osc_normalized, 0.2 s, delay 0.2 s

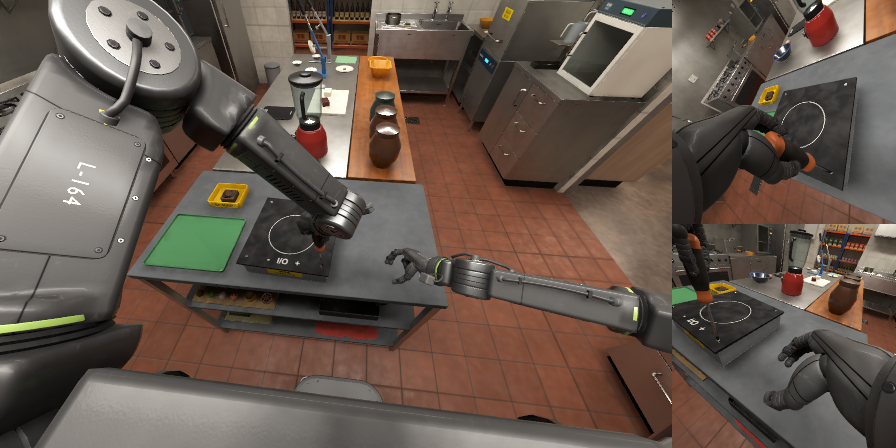R 417 -119 172, -10 52 -85, 98 21 1, 44, tips 13 11 105, 20 68 105, 6 68 105, -8 34 55, -18 33 50. L 456 82 256, 0 1 -100, -70 -71 0, 25, tips 13 -20 104, 20 -57 106, 5 -58 105, -9 -36 47, -18 -35 43. Base. Head 6 51. Camera 128 4 722, 62 6 -78, 10 -99 0

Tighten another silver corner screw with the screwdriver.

[-0.001, 0.003, 0.000, 0.000, 0.000, 0.000, -0.09, 0.000, 0.000, 0.000, 0.000, 0.000, 0.000, 0.000, 0.000, 0.000, 0.000, 0.000, 0.000, 0.000, 0.000, 0.000, 0.000, -0.004, 0.000, 0.006, 0.004, -0.554, 0.75, 0.000, 0.000, 0.000, 0.000, 0.000, 0.000, 0.000, 0.000, 0.000, 0.000, 0.000, 0.000, 0.000, 0.000, 0.000, 0.000, 0.000, 0.000, 0.000, 0.000]
